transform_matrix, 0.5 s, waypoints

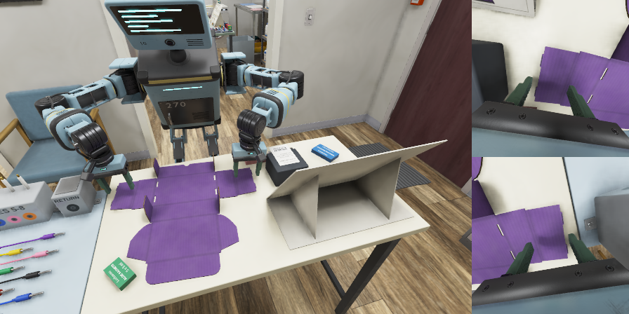R 583 -233 42, 1 8 -100, 1 -100 -8, 70. L 584 213 40, 0 -7 -100, 0 -100 7, 70. Base. Camera 1202 92 618, -77 10 -62, 15 99 -2
right matrix: 1.000 0.008 0.012 0.583 0.007 -0.997 0.080 -0.233 0.013 -0.080 -0.997 0.042; gripper: 0.070
left matrix: 1.000 -0.001 -0.001 0.584 -0.001 -0.998 -0.067 0.213 -0.001 0.067 -0.998 0.040; gripper: 0.070
base: 0.000 0.000 0.000

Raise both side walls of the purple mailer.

right matrix: 1.000 0.007 0.010 0.585 0.006 -0.997 0.081 -0.224 0.010 -0.081 -0.997 0.014
left matrix: 1.000 -0.009 -0.009 0.587 -0.009 -0.998 -0.063 0.197 -0.008 0.063 -0.998 0.014
